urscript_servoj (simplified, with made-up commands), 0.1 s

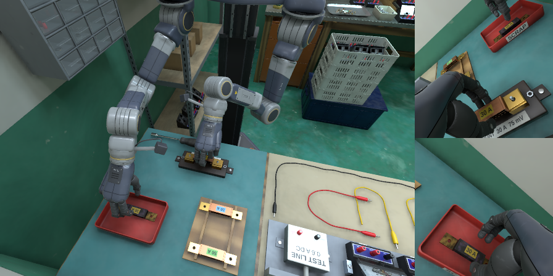R joints 18 56 -42 67 22 -75 22, 672 -163 70, 0 1 -100, 100 0 0, 40, tips 16 19 124, 24 74 125, 6 74 125, -10 40 64, -21 39 59. L joints -25 24 -18 104 -18 -96 36, 460 -13 52, 4 -1 -100, -100 0 -4, 22, tips 15 -28 124, 24 -65 125, 7 -65 125, -10 -43 56, -22 -42 51. Torso joints 522. Base. Camera 847 106 633, -62 -17 -77, -25 97 0
right: servoj([0.3149, 0.9703, -0.7281, 1.1628, 0.3887, -1.3089, 0.3903])
right: rq_move(148)
right: set_thumb([0.016, 0.019, 0.124])
right: set_index([0.024, 0.074, 0.125])
right: set_middle([0.006, 0.074, 0.125])
right: set_ring([-0.010, 0.040, 0.064])
right: set_little([-0.021, 0.039, 0.059])
left: servoj([-0.4280, 0.4207, -0.3084, 1.8124, -0.3162, -1.6720, 0.6227])
left: rq_move(195)
left: set_thumb([0.015, -0.028, 0.124])
left: set_index([0.024, -0.065, 0.125])
left: set_middle([0.007, -0.065, 0.125])
left: set_ring([-0.010, -0.043, 0.056])
left: set_little([-0.022, -0.042, 0.051])
set_torso([0.522])
set_base([0.000, 0.000, 0.0000])

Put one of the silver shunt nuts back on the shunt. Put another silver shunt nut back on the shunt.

right: servoj([0.3543, 0.9188, -0.7073, 1.3414, 0.4072, -1.4204, 0.4255])
right: set_thumb([0.015, 0.019, 0.124])
right: set_ring([-0.010, 0.040, 0.066])
left: servoj([-0.4308, 0.4682, -0.2998, 1.8205, -0.2985, -1.7377, 0.6014])
left: rq_move(172)
left: set_thumb([0.015, -0.022, 0.124])
left: set_index([0.024, -0.071, 0.125])
left: set_middle([0.007, -0.071, 0.125])
left: set_ring([-0.010, -0.042, 0.058])
left: set_little([-0.021, -0.041, 0.053])
